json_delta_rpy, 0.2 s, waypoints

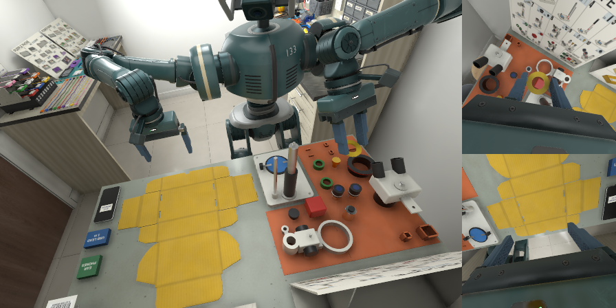R 320 -358 246, 0 0 -100, 0 -100 0, 110. L 468 87 293, 47 13 -87, 30 -95 2, 45. Base. Camera 775 -187 667, -69 0 -73, 15 98 -14

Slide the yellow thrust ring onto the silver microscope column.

{"right": {"position": {"x": 0.0, "y": -0.1, "z": -0.2}}, "left": {"position": {"x": -34.3, "y": -48.3, "z": 2.6}, "rotation": {"roll": 0.6, "pitch": -3.3, "yaw": -14.0}, "grip": 0.32}}
